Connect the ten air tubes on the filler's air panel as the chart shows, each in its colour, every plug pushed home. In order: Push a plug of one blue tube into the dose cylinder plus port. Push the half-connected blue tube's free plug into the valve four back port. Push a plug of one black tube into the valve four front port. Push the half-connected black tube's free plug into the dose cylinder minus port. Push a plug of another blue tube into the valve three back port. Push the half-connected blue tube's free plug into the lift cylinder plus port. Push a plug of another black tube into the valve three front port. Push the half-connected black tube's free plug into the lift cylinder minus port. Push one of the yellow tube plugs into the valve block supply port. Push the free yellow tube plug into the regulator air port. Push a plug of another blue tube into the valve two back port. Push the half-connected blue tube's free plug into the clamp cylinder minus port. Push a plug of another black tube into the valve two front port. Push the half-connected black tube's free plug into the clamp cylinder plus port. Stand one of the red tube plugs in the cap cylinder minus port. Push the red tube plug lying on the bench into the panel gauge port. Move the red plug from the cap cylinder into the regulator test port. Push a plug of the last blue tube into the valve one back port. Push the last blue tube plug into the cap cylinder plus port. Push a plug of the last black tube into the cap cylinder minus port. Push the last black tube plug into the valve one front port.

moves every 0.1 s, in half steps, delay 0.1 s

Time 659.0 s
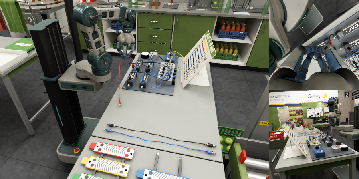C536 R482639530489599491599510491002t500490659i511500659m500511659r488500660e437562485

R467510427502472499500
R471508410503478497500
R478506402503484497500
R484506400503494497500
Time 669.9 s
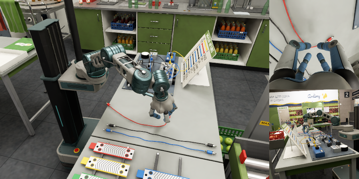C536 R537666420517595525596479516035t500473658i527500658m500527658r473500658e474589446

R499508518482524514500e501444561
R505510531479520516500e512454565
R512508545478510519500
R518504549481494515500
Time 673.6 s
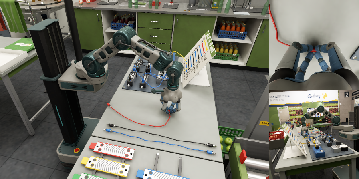C536 R548679443500600503571498570013t500483656i516500655m500514655r485500655e488584468

R517504494491528491500
R520504491491532489500
R522504490491534489500t500502499i498499499m500498499r502499499
R522504490491534489500i498499500r502499499
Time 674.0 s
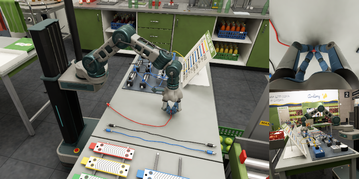C536 R552679441507600496584496554013t500483656i516500655m500515655r484500655e488583470

R522504490492536488500i498499500r502499499
R521504488498536490500i498499500r502499500
R520502487500536489500i497500499m500496498r502500499
R519502485500538489500
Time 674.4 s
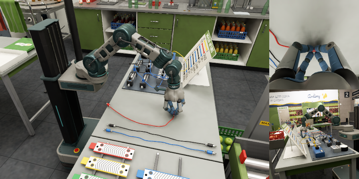C536 R556679439513599491595491531011t500485655i515500655m500515655r485500655e489582471

R518502486500538489500m500496499r502500499
R518502486500536491500m500497499
R517502484500536491500
R518502481501536488500i497500499m500496498r503500499
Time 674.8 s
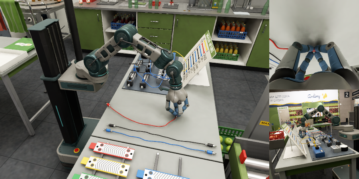C536 R560679435517598486599483501010t500485655i515500655m500514655r485500654e490583472

R518502481501534487500t500501500i495500498m500495498r504500499
R515502480501534488500t500502499i494500497m500494497r505500498
R513502479501536488500t500503499i493500497m500493497r506500497
R514502476503536488500t500504498i492500496m500492496r507500496
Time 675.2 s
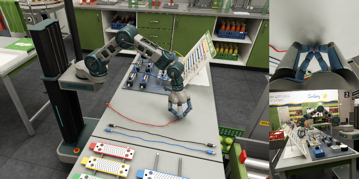C536 R563679432521596483595476479010t500485655i515500655m500513655r485500655e492584471

R512502477503536488500i491500496m500491495r508500496
R510502478503536488500t500505498i490500495m500490495r509500496
R510502478503534488500
R507502477505534487500e497508488
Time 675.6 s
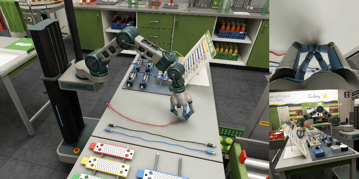C536 R566678427524595479584469455009t500485655i515500655m500513655r486500655e492585470

R506502475505536487500
R504502474505536487500
R505502476505534487500
R505504476506532489500
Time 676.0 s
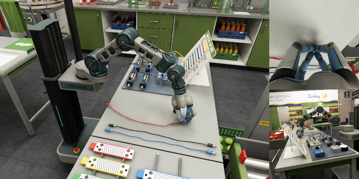C536 R567678422527593476566464434009t500485655i515500655m500513655r486500655e492586469

R503504477505530491500
R503504481506524493500r509500495
R501504488503514497500t500501499i495500497m500495497r505500497
Rt500494501i504500500m500505500r495500500
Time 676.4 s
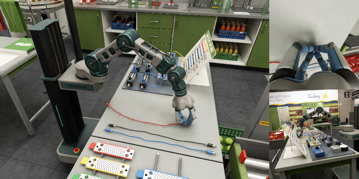C536 R568678418528593475550464421009t500485655i515500655m500513655r486500655e493588468

R499504498500500500500t500489502i511500502m500513502r488500502
Rt500488503i513500503m500515503r487500503
Rt500491502m500511502r488500503
Rt500493502i505500501r495500501
